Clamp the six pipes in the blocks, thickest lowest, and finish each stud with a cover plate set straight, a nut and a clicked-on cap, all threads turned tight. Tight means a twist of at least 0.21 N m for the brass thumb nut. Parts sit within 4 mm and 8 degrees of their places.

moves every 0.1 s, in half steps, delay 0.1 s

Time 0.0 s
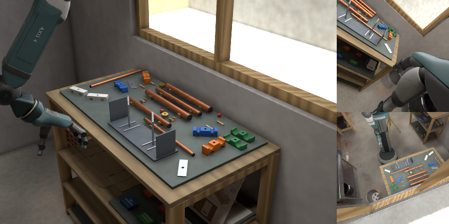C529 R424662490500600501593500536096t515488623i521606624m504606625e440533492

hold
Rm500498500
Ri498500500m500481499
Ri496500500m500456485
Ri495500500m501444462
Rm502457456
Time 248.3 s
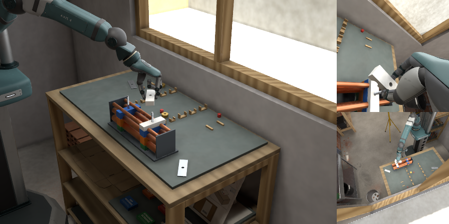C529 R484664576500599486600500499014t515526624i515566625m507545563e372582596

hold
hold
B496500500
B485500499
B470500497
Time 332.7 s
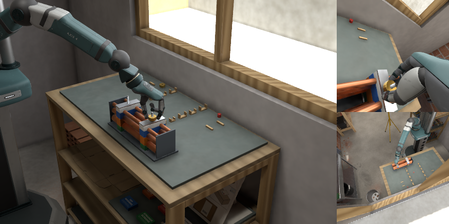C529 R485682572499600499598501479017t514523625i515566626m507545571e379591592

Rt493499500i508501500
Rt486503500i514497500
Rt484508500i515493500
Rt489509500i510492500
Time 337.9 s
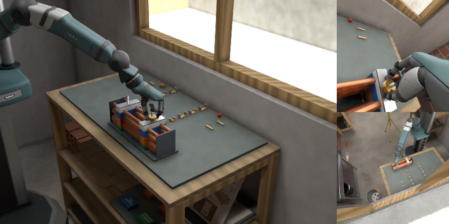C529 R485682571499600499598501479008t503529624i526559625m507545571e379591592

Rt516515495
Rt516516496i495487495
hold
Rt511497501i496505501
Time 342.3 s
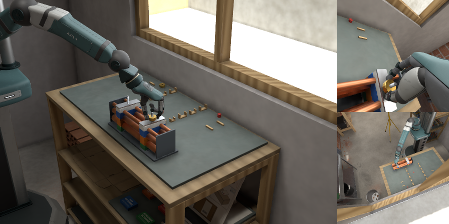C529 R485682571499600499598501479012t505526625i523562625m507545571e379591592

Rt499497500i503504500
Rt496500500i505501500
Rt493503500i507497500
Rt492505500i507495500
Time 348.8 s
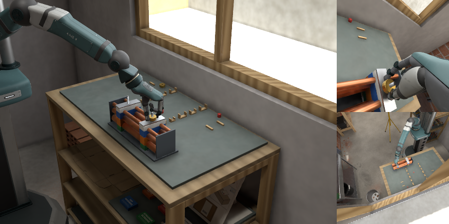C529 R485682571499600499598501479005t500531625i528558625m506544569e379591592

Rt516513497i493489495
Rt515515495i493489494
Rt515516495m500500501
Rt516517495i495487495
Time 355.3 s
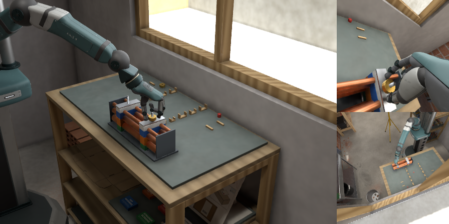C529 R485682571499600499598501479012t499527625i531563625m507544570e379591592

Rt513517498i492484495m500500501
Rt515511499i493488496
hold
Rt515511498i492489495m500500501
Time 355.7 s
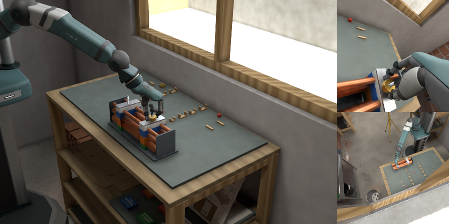C529 R485682571499600500598501479003t500532624i530557625m506544571e379591592

Rt515512497
Rt514514496i492489494
Rt515515495
Rt515516495i494488494
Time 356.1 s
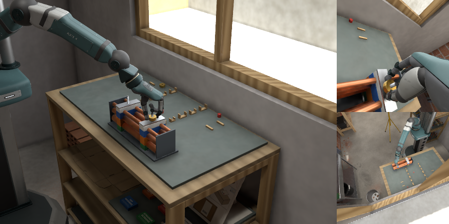C529 R485682572499600499598501479008t504528625i525559625m506544572e379591592

Rt515517495i495487495
Rt514518495
Rt509499500i496503500
Rt508496500i497506500
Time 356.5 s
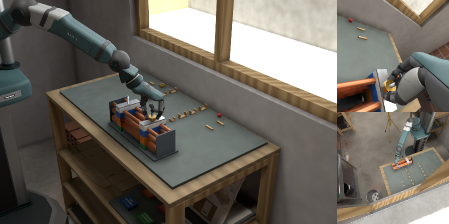C529 R485682571499600499598501479012t507526624i518562625m506544572e379591592

Ri498506500
Rt498498500i503503500
Rt490501500i510500500
Rt485505500i515495500
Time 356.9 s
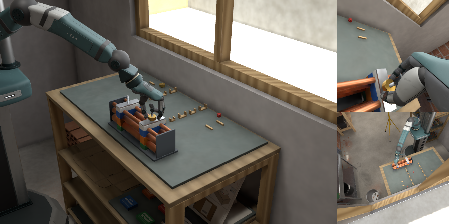C529 R485682571499600499598501479018t514522624i516568625m507544572e379591592

Rt486508500i514493500
Rt494509500i507491499
Rt504513500i498488498
Rt511516499i491484496
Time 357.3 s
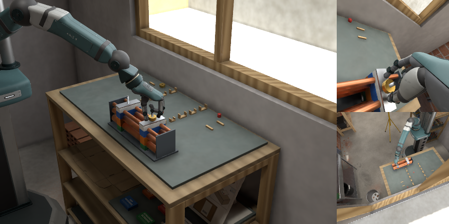C529 R485682571499600499598501479009t499528624i532562625m507544572e379591592

Rt515512499i492487496
hold
Rt515511498i494489495
Rt514513497i493489494
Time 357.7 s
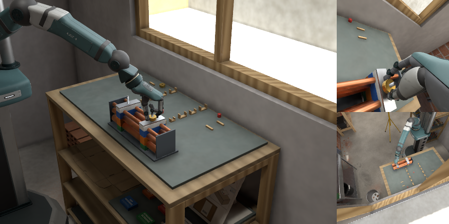C529 R485682571499600499598501479005t502530625i529557625m507544572e379591592

Rt514513496i492489494
Rt514515496
Rt514516495i493488495
Rt515517495
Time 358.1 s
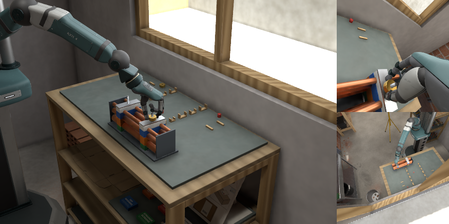C529 R485682572499600499598501479009t505528624i524559624m507544572e379591592

R500498491i495487495
Rt510518495i498486495
Rt508512497i498492497
Rt508501499i498502499
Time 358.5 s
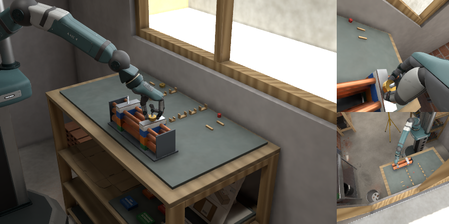C529 R486682572499600499598501479012t507525624i517562625m507544572e379591592

Rt508496500i498507500
hold
R499500498
hold
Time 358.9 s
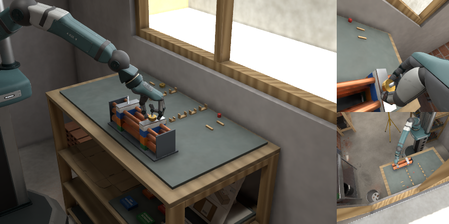C529 R485682571499600499598501479019t515522624i515568625m507544572e379591592

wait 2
Rt500501500i500501500m500500501
Ri500502500m500500502
Ri500500501
Rt500504500i500496500
Rt500504500
Rt500504501i500494500
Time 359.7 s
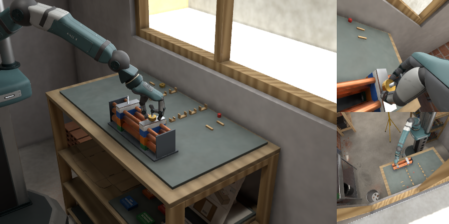C529 R485682571499600500598501479017t515524624i515568626m507544574e379591592

Rt500499500i500495500
Rt500501500i500499500
Rt500507498i501495498m500500499
Rt501514497i502489497m500500497
Rt501517495i502485495
Rt501516496m500500497
Rt501516496m500500497
Rm500500497
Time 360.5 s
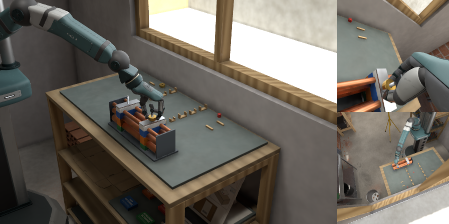C529 R485682571499600500598501479013t515526624i515564625m507544571e379591592

Rm500500497
Rm500500497
hold
Rm500500497
hold
Rm500500497
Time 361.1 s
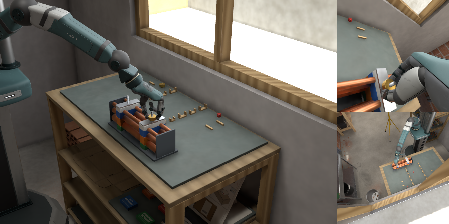C529 R485682571499600500598501479013t516526624i515564625m507544566e379591592

hold
hold
Rm500501499
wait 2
Rt501514497i502487496m500500501
Rt500500499i500500499m500499502
Rt499495500i500505500m500499503
Rt495496500i505504500m500500503
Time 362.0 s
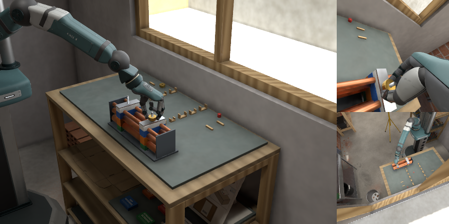C529 R485682571499600500598501479015t516525624i515565625m507544564e379591592

Rt489500500i511500500m500500503
Rt484505500i515495500
Rt486508500i514493500m500500502
Rt494510500i506491499
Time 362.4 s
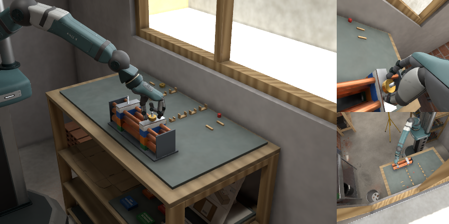C529 R485682571499600500598501479015t502524624i528565625m507544567e379591592

Rt505513500i497488498
Rt512516498i491484495m500500501
Rt515511499
Ri493489496
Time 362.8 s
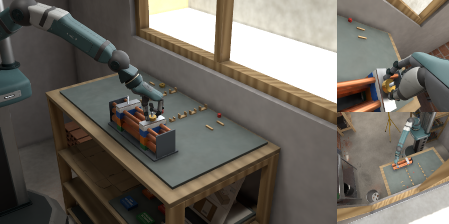C529 R485682571499600500598501479003t500532624i530557624m507544569e379591592

Rt515511498m500500501
Rt515512497i493489495
Rt514513496i492489494
Rt514514496
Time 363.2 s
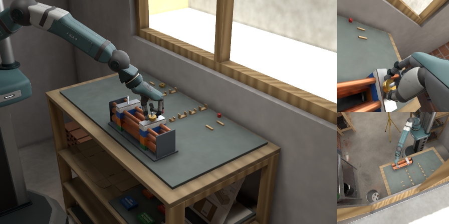C529 R485682571499600499598501479007t504529625i527558625m507544570e379591592

Rt514516496i493489495
Rt515517495i495488495
R499498489
Rt510500500i495503500
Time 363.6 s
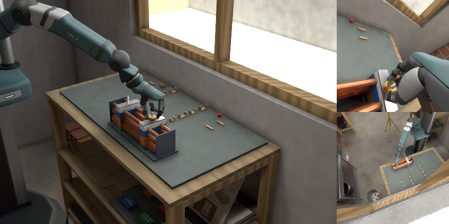C529 R485682572499600499598501479012t507526624i519561625m507544570e379591592

Rt508497500i497505500
R498498496t507496500i497506500
Rt501497500i502504500
R499500498t492500500i508501500
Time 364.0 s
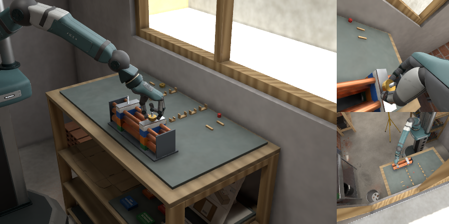C529 R485682571499600499598501479018t515522624i515567625m507544570e379591592

Rt486504500i514496500
Rt484508500i514493500
Rt490509500i509492500
Rt500512500i500489499
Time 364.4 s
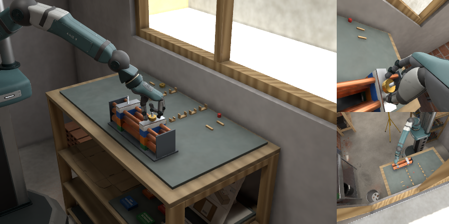C529 R485682571499600500598501479013t500526625i530564625m507544570e379591592

Rt510515498i493485496
Rt513516497i491484494
Rt515510499i493488496
Rt515510499i493489495
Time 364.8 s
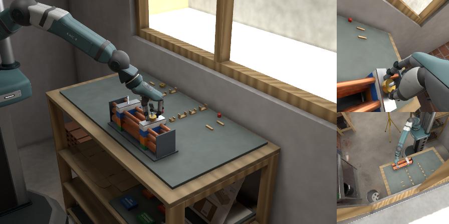C529 R485682571499600500598501479003t499533624i529557625m507544570e379591592

Rt516510498
Rt517511497i493489494
Rt518512497i493489495
Rt515515496i493489495
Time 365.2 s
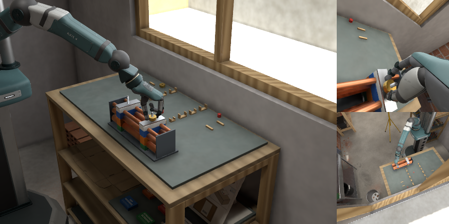C529 R485682572499600499598501479008t504528624i525559625m507544570e379591592

Rt514516495
R500498491t515517495i496487495
Rt514518495i498486495
Rt508514497i498489496
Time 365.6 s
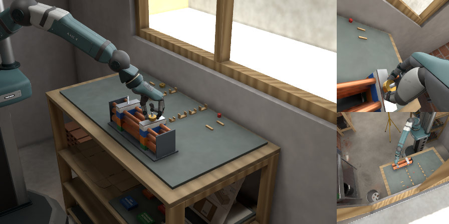C529 R485682571499600499598501479012t508526624i518562625m507544570e379591592

Rt508504499i498499499
Rt508496500i498506500
Ri499506500
R498500496
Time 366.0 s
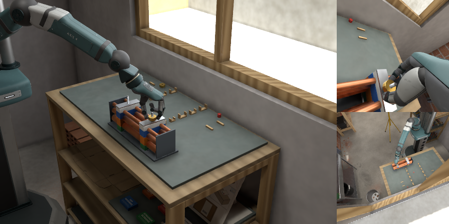C529 R485682571499600499598501479017t513523624i516566625m507544570e379591592

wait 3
Rt500501500i500501500m500500502
Ri500502500m499499505
hold
Rt500496500i500506500m499500502
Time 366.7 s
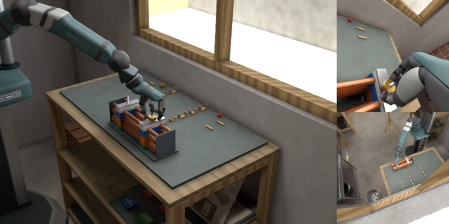C529 R485682571499600500598501479019t516522624i516570625m507544572e379591592

Rm500500501
hold
hold
R499490503
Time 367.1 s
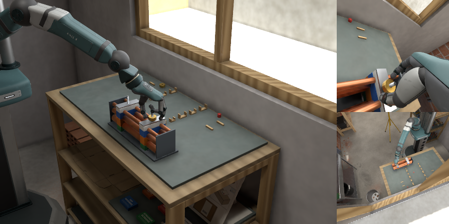C529 R485682571499600500598501479026t515519624i516575625m506543575e379591592

R500468509
R501460531503500496500
R501482567506500495500
R503508596509498495500
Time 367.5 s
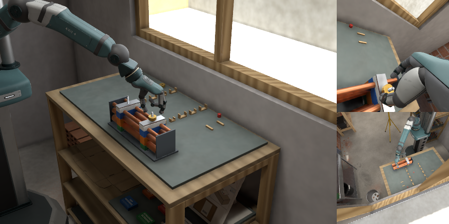C529 R485676576501600501598499479026t515518624i516576625m506543575e377589593

R504520606511498494500
R503522609511498494500
R503522609512498493500
R504524611513498495500
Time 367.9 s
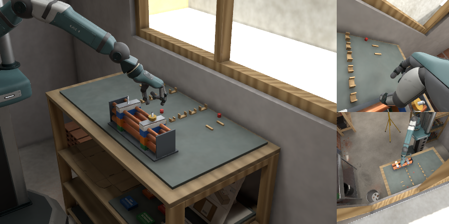C529 R486680598505600509598497480026t515518624i516576625m506543575e377587601

R503524609512498496500
R501522610512498496500
R504520611513498495500
R503520609513498495500
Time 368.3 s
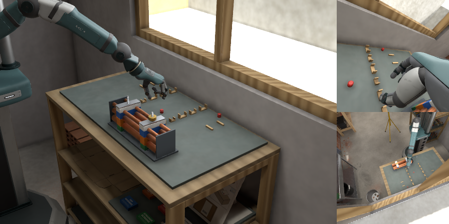C529 R487685621508598518598496481026t515518624i516576625m506543575e379589609

R503522609514498497500
R503522609514498497500
R503522609514498497500
R503522609512498498500
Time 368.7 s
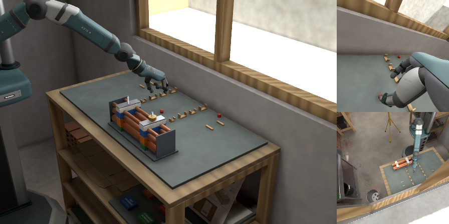C529 R489690644510596527598495482026t515518624i516576625m506543575e381593618

R502524607512498498500
R505522608514498497500
R504522611515498499500
R503522609515498499500
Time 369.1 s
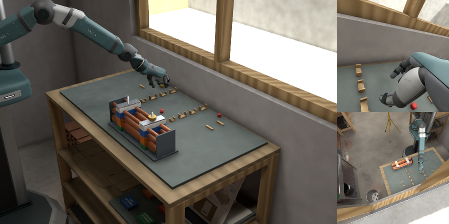C529 R490694667510593537599496484026t515518624i516576625m506543575e383600627

R502522607515498499500
R502522607516500501500
R504522606514500502500
R505522599513500500500
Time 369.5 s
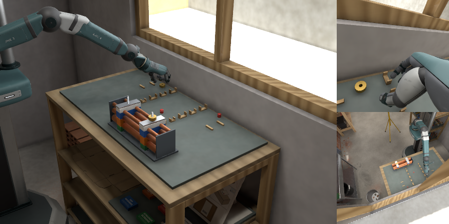C529 R491699690509588546599498484026t515518624i516576625m506543575e385611637

R502518580512500501500
R499510555507500501500
R500504525
R499502507502500499500
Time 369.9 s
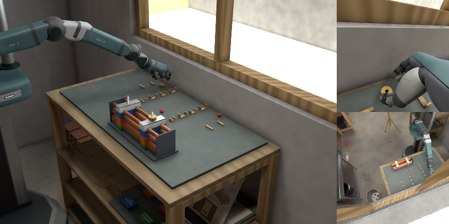C529 R491702705508585552599500484026t515518624i516576625m506543575e386622644

hold
hold
R504518498
R505536497
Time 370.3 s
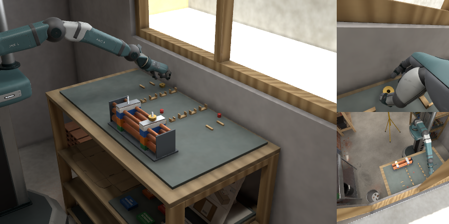C529 R491703705509585552599500484026t515518624i516576625m506543575e386623644

R505544497
R502536499
R499520498
R499508498
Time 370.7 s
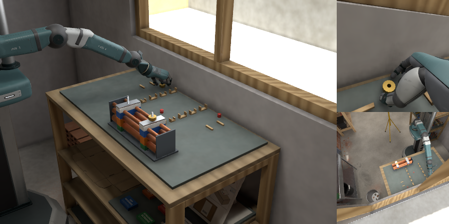C529 R492711705509585552599500484026t515518624i516576625m506543575e387630644

hold
hold
R500498500
hold
hold
R500498500
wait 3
Rt500505500i500496500
hold
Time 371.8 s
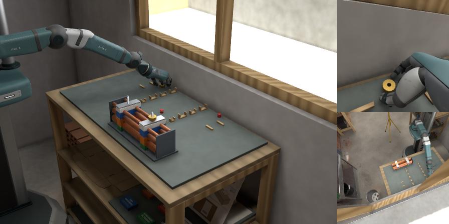C529 R492711705509585552599500484026t515518624i516576625m506543575e387631644

hold
Rt500503500i500496500
Rt499503500
Ri499497500
Rt500503500i500497500
Rt500503500i500497500
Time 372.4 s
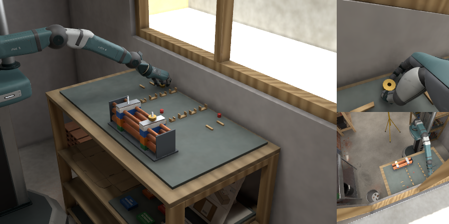C529 R492711705509585552599500484017t515525624i516570625m506543575e387631644

Rt500503500i500496500
Rt500501500
Rt500502500i500498500m500500499
Rt501506499i501495499m500500497
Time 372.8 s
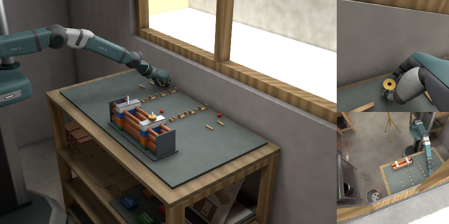C529 R492711705509585552599500484014t515526624i515567625m506543573e387631644

Rt501510498i501491498
Rm500500497
R500492500t501511497i501490497m500500497
R500480500m500500497
R498466488500502500500m500500497
R489456465500504500500t500510498m500500497
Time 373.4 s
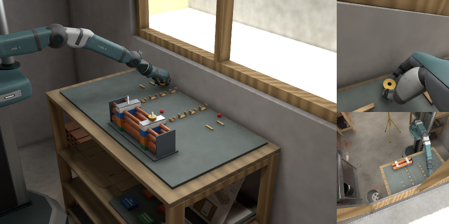C529 R492709705509585552599500484012t515528624i515566625m506543570e387629644

R481448442500506500500
R473452424500508500500m500500497
R471456411500510500500
R470458408500510500500m500500497
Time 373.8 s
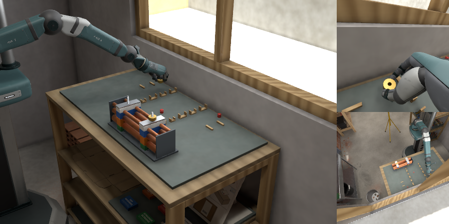C529 R489700694511585552598499480012t515528624i515566625m506543566e385612639

R469458406498512501500
R470458408498512501500
R471458407498512501500m500501499
R471458407498512501500
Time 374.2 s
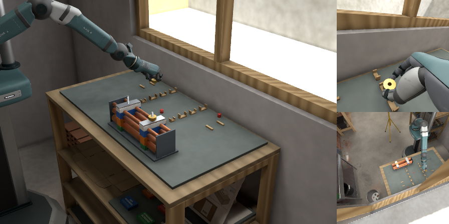C529 R482691675516585551596499472012t515528624i515566625m506543564e379595631

R470460408499514503500
R471460407501514502500
R471460407500514500500
R470462405498514501500
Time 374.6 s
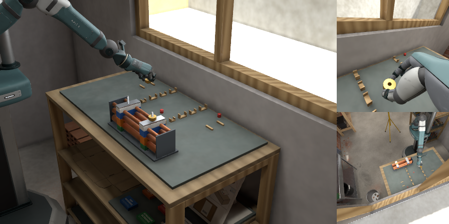C529 R476682655520584549593500463013t515528624i515566625m506544563e372583622

R469466403498514501500
R469470403500516500500
R469474403500516500500
R469478399499518503500
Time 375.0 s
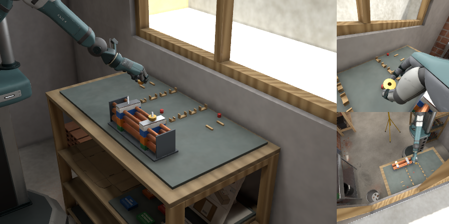C529 R470675635526584547588499453013t515528624i515566625m506544563e364574614

R469484399499518503500
R468490400500518500500
R471494411500516500500
R478498428500514500500
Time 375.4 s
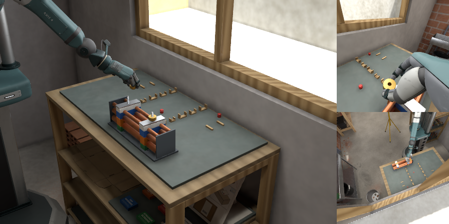C529 R463672615531585543581500442013t515528624i515566625m506544563e357569607

R487502453498508501500
R495500478
R498500492
hold
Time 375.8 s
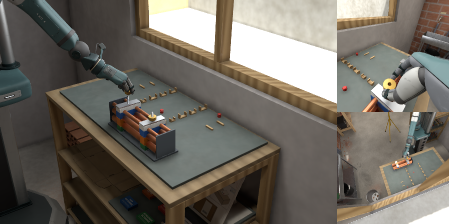C529 R460672605534585541577500437013t515528624i515566625m506544563e355567604

hold
R500498500
hold
R496502502
R495506503498498501500
